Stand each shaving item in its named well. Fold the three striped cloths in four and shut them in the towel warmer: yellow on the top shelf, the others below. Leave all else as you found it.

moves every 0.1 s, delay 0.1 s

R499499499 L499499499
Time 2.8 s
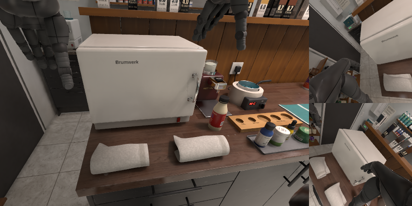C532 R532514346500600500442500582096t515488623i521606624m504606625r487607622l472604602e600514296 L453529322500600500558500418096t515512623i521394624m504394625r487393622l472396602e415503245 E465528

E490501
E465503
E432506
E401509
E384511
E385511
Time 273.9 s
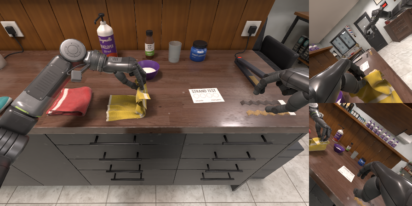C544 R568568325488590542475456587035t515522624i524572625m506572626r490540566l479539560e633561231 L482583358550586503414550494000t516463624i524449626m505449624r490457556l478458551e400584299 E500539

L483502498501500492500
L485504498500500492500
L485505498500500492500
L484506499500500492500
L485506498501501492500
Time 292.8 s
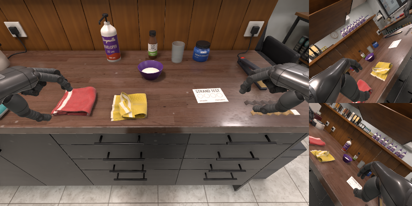C544 R555562320480588543463452580035t515522624i524572625m506572626r490540566l479539560e633557235 L436563318520589542461546420066t515494624i524413625m506412625r490460566l479461560e358550230 E500539

B500527500
B500530500
B500533500
B500535500
B499539500
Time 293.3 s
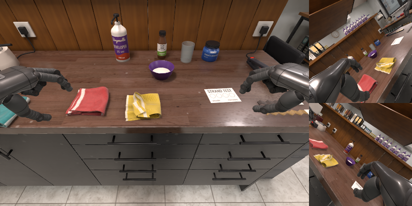C544 R555562320480588543463452580035t515522624i524572625m506572626r490540566l479539560e633557235 L436563318520589542461546420066t515494624i524413625m506412625r490460566l479461560e358550230 E500539

B499543500
B500545500
B500547500
B500551500
B500553500
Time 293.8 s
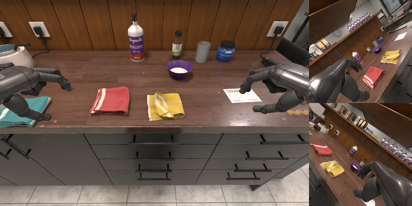C544 R555562320480588543464452580035t515522624i524572625m506572626r490540566l479539560e633557235 L436563318520589542461546420066t515494624i524413625m506412625r490460566l479461560e358550230 E500539

B500555499
B499557499
B499561500
B499562500
B500564500
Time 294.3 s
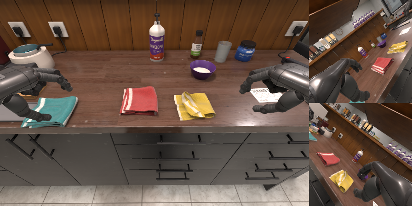C544 R555562320480588543463452580035t515522624i524572625m506572626r490540566l479539560e633557235 L436563318520589542461546420066t515494624i524413625m506412625r490460566l479461560e358550230 E500539

B500566500
B500568500
B500569500
B500570500
B499571500
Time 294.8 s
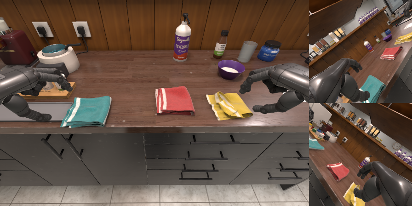C544 R555562320480588543463452580035t515522624i524572625m506572626r490540566l479539560e633557235 L436563318520589542461546420066t515494624i524413625m506412625r490460566l479461560e358550230 E500539

B499573499
B500574500
B500574500
B500576500
B499576500
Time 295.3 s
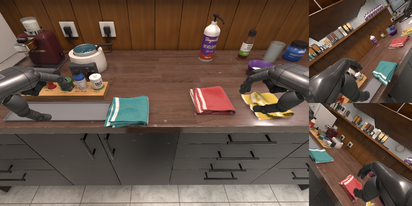C544 R555562320480588543463452580035t515522624i524572625m506572626r490540566l479539560e633557235 L436563318520589542461546420066t515494624i524413625m506412625r490460566l479461560e358550230 E500539

B499577500
B499577500
B500577499
B500575500
B500577500
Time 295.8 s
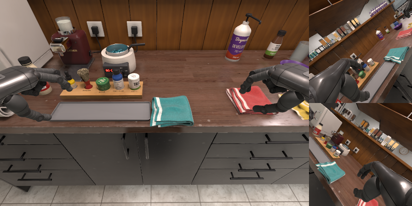C544 R555562320480588543463452580035t515522624i524572625m506572626r490540566l479539560e634557235 L436563318520589542461546420066t515494624i524413625m506412625r490460566l479461560e359550230 E500539

B500575500
B500575499
B499574500
B499574500
B500571500
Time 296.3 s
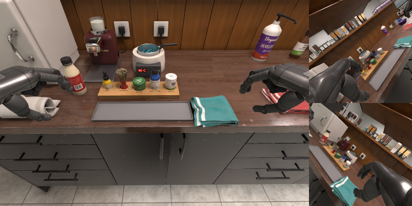C544 R555562320480588543463452580035t515522624i524572625m506572626r490540566l479539560e633557235 L436563318520589542461546420066t515494624i524413625m506412625r490460566l479461560e358550229 E500539

B500570500
B499569500
B499567500
B500565500
B500565500
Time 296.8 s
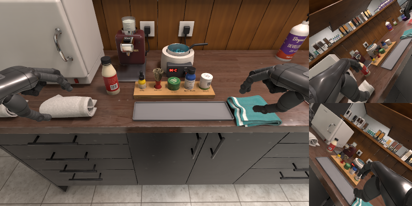C544 R555562320480588543463453580035t515522624i524572625m506572626r490540566l479539560e634557235 L436564318520589542461546420066t515494624i524413625m506412625r490460566l479461560e359550230 E500539

B500562499
L500500501 B500560499
B500557500
B499555500
B499553500
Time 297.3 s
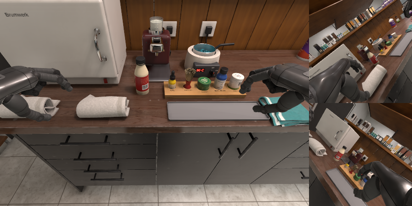C544 R555562320480588543463453580035t515522624i524572625m506572626r490540566l479539560e634557235 L436563318520589542461546420066t515494624i524413625m506412625r490460566l479461560e359550229 E500539

B500551500
B500548500
B500545500
B500541500
B500538500
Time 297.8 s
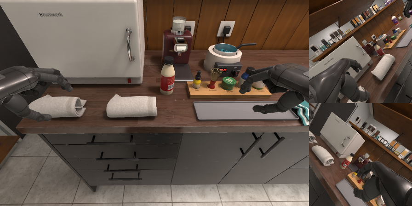C544 R555562320480588543463453580035t515522624i524572625m506572626r490540566l479539560e634557235 L436564318520589542461546420066t515494624i524413625m506412625r490460566l479461560e359550229 E500539

B499535500
B499533500
B500530500
B500526500
B500523500
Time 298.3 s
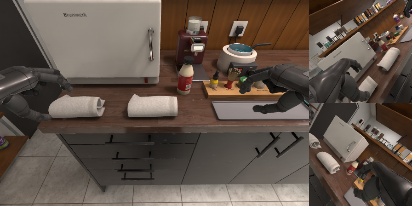C544 R555562320480588543463452580035t515522624i524572625m506572626r490540566l479539560e634557235 L436563318520589542461546420066t515494624i524413625m506412625r490460566l479461560e358550230 E500539

B500519500
B500516500
B500512500
B500509500
B500505500
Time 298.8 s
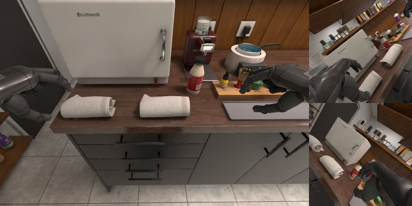C544 R555562320480588543463453580035t515522624i524572625m506572626r490540566l479539560e634557235 L436564318520589542461546420066t515494624i524413625m506412625r490460566l479461560e359550229 E500539

hold
hold
hold
E504491
E513470
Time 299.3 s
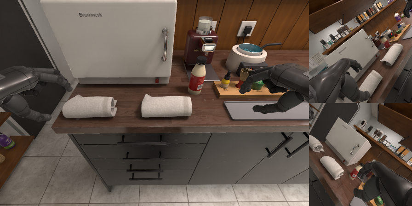C544 R555562320480588543463452580035t515522624i524572625m506572626r490540566l479539560e633557235 L436563318520589542461546420066t515494624i524413625m506412625r490460566l479461560e358550229 E500539

E522450
E524445
E518460
hold
hold
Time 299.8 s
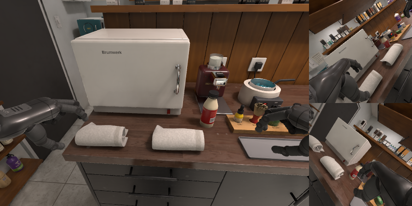C532 R562566313484588545471452583035t515522624i524572625m506572626r490540566l479539560e633560222 L444567322524589540454546424066t515494624i524413625m506412625r490460566l479461560e358553240 E505527

hold
hold
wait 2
R496501505499501500500t500497500i500503500m500502500 L501501503499498500500t500503500i500497500m500497500
R491502509498503500500t500491500i500508500m500508500 L503503507499497501500t500509500i500491500m500491500
R484504514497504500500t500486500i500513500m500513500 L505505511498495501500t500514500i500487500m500487500
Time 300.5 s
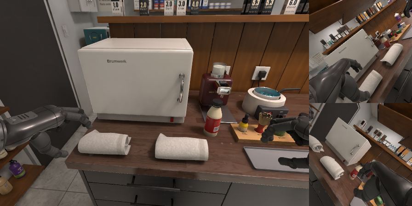C530 R563566312485588545472453584036t515521624i524573625m506573626r490540566l479539560e633560221 L445567323524589539454546424067t515494624i524412625m506412625r490460566l479461560e359554243 E506526

R480506516497505499500t500483500i500516500m500516500 L505506513497493501500t500515498i499488500m500485500
R476508517496506499500t500483500i500517500m500517500 L505507515497491501500
R473509517496507499500t500483499i500517499m500517499 L506507515497490501500i500496499
R472508518496508499500t500485498m500515499 L507507516496490501500
R473508519497508499500i500507499e479464549 L508508516496491501500
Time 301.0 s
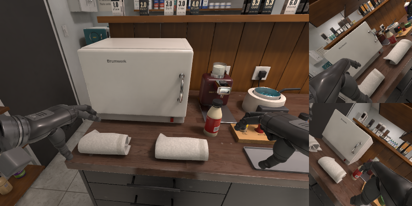C531 R553570319490591540480458589085t515497625i524597626m507597626r490540566l479539560e631545238 L448571328518591538463542417096t515511623i523396625m507394625r490460566l479461560e362565261 E506526

R473508519497507500500i500505499 L508508515497491502500i500497499
R473508518496507500500 L508507514497490502500
R474507518496507499500 L508506514497490502500
R474507518496507499500 L508507515497491501500
R474509518496507499500 L507508515497491501500
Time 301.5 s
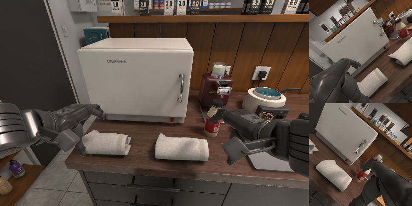C531 R539574328496594535491465593096t515488623i524606624m507606625r490540566l479539560e618530262 L451575336510594534477535409096t515512623i524395624m507394625r490460566l479461560e372573280 E506526

R474511518496507500500e465487536 L507510515496491501500
R478515516498507500500e467491531 L506514515497492501500
R482519513499507500500e471500529 L505519513498493501500
R488521509499506500500e477506524 L503520510
R492518507500505500500e483506518 L502517507
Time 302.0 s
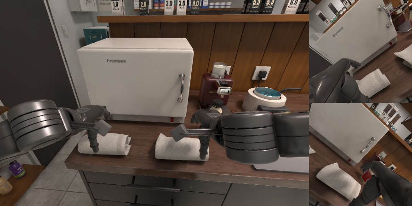C531 R527582337501596530503470595096t515488623i524606624m507606625r490540566l479539560e602525280 L454582344504596529490530405096t515512623i524394624m507394625r490460566l479461560e380577290 E506526

R495515504500504500500 L501513503
R497510502 L501509501
R499505500500501500500
L501501500
hold
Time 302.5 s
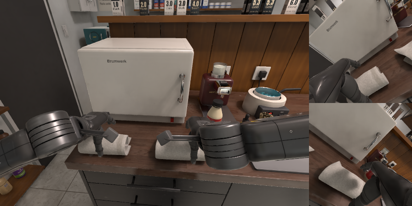C531 R525589340503596529509471595096t515488623i524606624m507606625r490540566l479539560e596528286 L455589346503596529491529405096t515512623i524394624m507394625r490460566l479461560e380580289 E506526

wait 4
R502499499 L501498497
hold
L501497497
hold
hold
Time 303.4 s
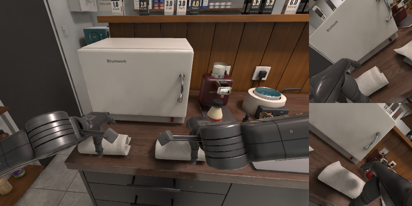C531 R525589340503596529509471595096t515488623i524606624m507606625r490540566l479539560e596528286 L455589346503596529491530405096t515512623i524394624m507394625r490460566l479461560e380580289 E506526

hold
hold
hold
hold
hold
L500499499
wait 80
R501500499 L501500499
R501502500 L501502500
R500504500 L501504501
R500505500 L501505501
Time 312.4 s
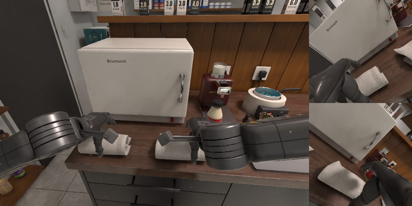C531 R525590340503596529509471595096t515488623i524606624m507606625r490540566l479539560e596528286 L455589346503596529491530405096t515512623i524394624m507394625r490460566l479461560e380581289 E506526

R500505500 L501505500
R501505501 L500505500
R501504501 L500504500
R501504501 L501504501
R500505500 L501504501
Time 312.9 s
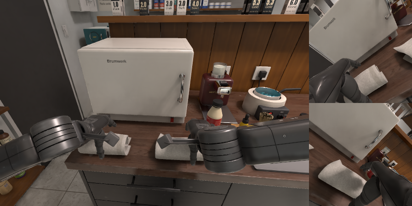C531 R525593341503596529509471595096t515488623i524606624m507606625r490540566l479539560e596530287 L455592347503596529491530405096t515512623i524394624m507394625r490460566l479461560e380582288 E506526

R501505500 L501505501
R501505500 L500505501
R501504501501500500500 L500505501
R500505501 L501505501
R500505501 L501505500
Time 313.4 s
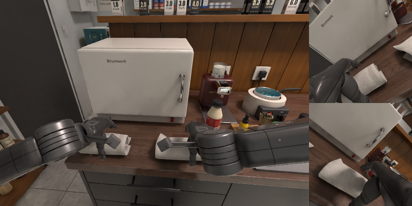C531 R525596342503596529509470595096t515488623i524606624m507606625r490540566l479539560e596532288 L455596348503596529491530405096t515512623i524394624m507394625r490460566l479461560e380583287 E506526

R500504500 L501504500
R501504500e498500501 L500504501
R501505500 L501505501
R501505501 L501505501
R501505501 L501504501
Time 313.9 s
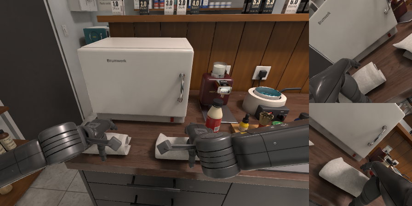C531 R525598342503595530509470595096t515488623i524606624m507606625r490540566l479539560e595533289 L455598349503596529491529405096t515512623i524394624m507394625r490460566l479461560e380584286 E506526

R501504501 L501504501
R500504500 L501505500
R500504500 L501505500
R501504500 L500504501
R501502500
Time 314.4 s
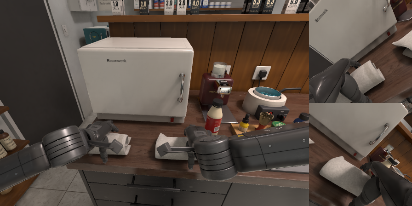C531 R525601343503595530509470595096t515488623i524606624m507606625r490540566l479539560e595535290 L455601349503596529491530405096t515512623i524394624m507394625r490460566l479461560e380586286 E506526

hold
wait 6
Rt500510501i500491501m500495500 Lt500489502i500505501m500504500
Rt500515501i500485501m500489500 Lt500484502i500510501m500510500
Rt500516501i500485501m500487500 Lt500484501i500512500m500512500
Rt500514500i500487500m500487500 Lt500488500i500508499m500512500
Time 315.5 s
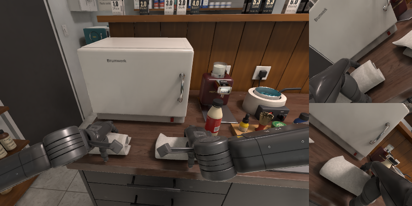C531 R525601343503595530509470595087t515497624i524597625m507600625r490540566l479539560e595535290 L455602350503596529491530405088t515503624i524401626m506399625r490460566l479461560e380586285 E506526

Rt500514500i500487500m500488500 Lt500488500i500508499m500512500
Rt500513500i500488500m500488500 Li500512500m500512500
Rt500505500i500495500m500488500 Lt500492500i500512500m500512500
Rt500503500i500495500m500495500 Li500511500m500510500
Rt500502500m500495500 Li500505500m500505500
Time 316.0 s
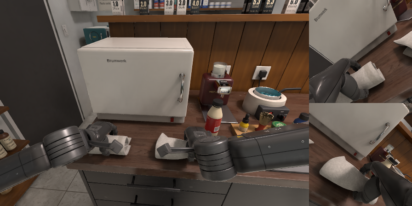C531 R525601343503595530509470595049t515516624i524579625m507580625r490540566l479539560e595535290 L455602350503596529491530405052t515486625i523419625m506418625r490460566l479461560e380586285 E506526

Rt500499500i500499500m500499500 Lt500497500i500504500m500504500
Rt501507499i499496499m500495499r500500498l500500499 Lt500498500i500501500m500502500
Rt501515498i499493499m500493499r500500497l501500497 Lt501491499i500505500m500505499r500499498l500499498
Rt501518497i499491499m500492498r500500497 Lt501484497i499508499m500509498r500500497l500500497
Ri500492499m500493499r500500497l501501497 Lt501483497i499509499m500510498r500500497l501500497
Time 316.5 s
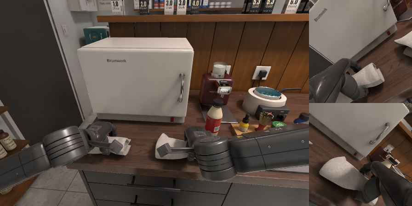C531 R525601343503595530509470595038t516521624i523574625m506573624r490540565l479539558e595535290 L455602350503596529491530405043t515482624i524425625m506424625r490460566l479461559e380586286 E506526

Rt500506499r500500497 L501499499t501490498r500500497l501500497
Rt499502500i500497500m500496500r500500497l500500498 Lt501496500m500503500r500500497
Rt499501500m500497500r500500497l500500498 Lt501498500i500504499r500500497l500500498
Rt499500500i500499500m500498500l500500498 Lt501499500r500500497l500500498
Rt499500500i500499500r500501499l500501499 Lt501499500i500503500r500499498l500499498
Rr499502500 Lt500499500i500502500l500499500
Rt499500500m500499500r499501501l500500502 Lt500499500m500500501r499499501
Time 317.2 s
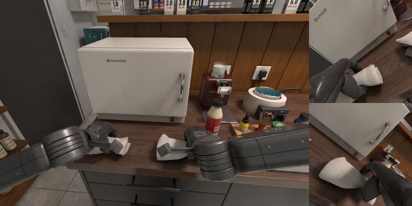C531 R525601343503595530509470595031t516524624i523569625m507570625r490541559l479541554e595535290 L455602350503596529491530405031t515477624i524430625m507432624r491459559l479460553e380586286 E506526

Rr500500502 Ll500500502
Rt499495501i500505501m500505501l501499502 Lt500504501i500496501m500495501r500500502
Rt499483502i501518502m500518501r500500503l501499503 Lt500517502i500482502m500481501r500500504l500500502
Rt500473501i500528501m500528501r500500504l501498503 Lt500527500i500475500m500471500r500501505
Rt500476499i500524499m500525499r500500504 Lt500524499i500475499m500474499l500500502
Ri500514498l500500502 Lr500500502
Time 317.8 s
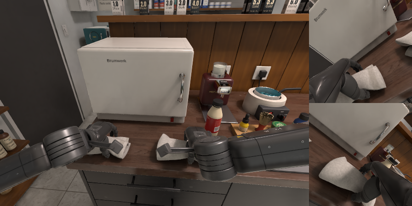C531 R525601343503595530509470595076t515501626i524593627m507592627r490540564l479539558e595535290 L455602350503596529491530405074t515498626i524409627m507408626r490460565l478460556e380586286 E506526

Ri500505499 Ll500500502
hold
Rt500499500
Ll501501501
hold
hold
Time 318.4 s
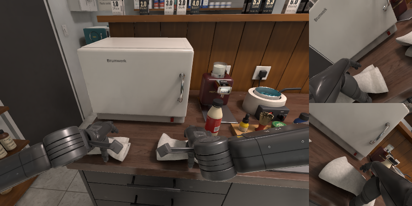C531 R525601343503595530509470595094t515493624i524601625m507601625r490541566l479539560e595535290 L455602350503596529491530405094t515507624i524398626m507399625r490460566l479461559e380586286 E506526

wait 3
R500493497 L501492496500499501500
R500486495 L501484494
R500479493 L501475492e500488506
R501475491 L500471490
R502470490e506482488 L501465489501502500500
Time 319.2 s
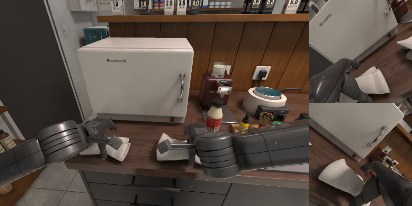C531 R525596341503595530509470595094t515493624i524601625m507601625r490541566l479539560e595533289 L455595348502596530491530405094t515507624i524398626m507399625r490460566l479461559e380584287 E506526

R505468489501498501500e509482483 L502464489502504499500
R512470489502495501500 L504467493504508499500
R520474489504493500500 L505474496505510498500
R526479490505491500500 L506478499506512498500
R529482491506490501500 L506480499506512498500
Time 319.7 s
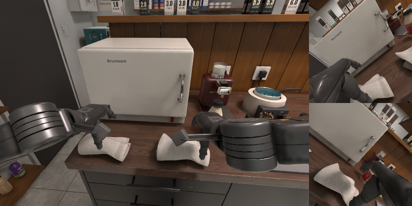C531 R530582337500594534502466594094t515493624i524601625m507601625r490541566l479539560e603527279 L456580345508593535481536408094t515507624i524398626m507399625r490460566l479461559e379578288 E506526

R530483491506489501500 L505481499506513498500
R530483491506489501500 L506481499506513498500
R529483491505489500500e532517453 L505480500507512498500
R528483492505490500500e527518454 L505481500507512497500
R525484493505491501500e521519459 L504483500505511497500
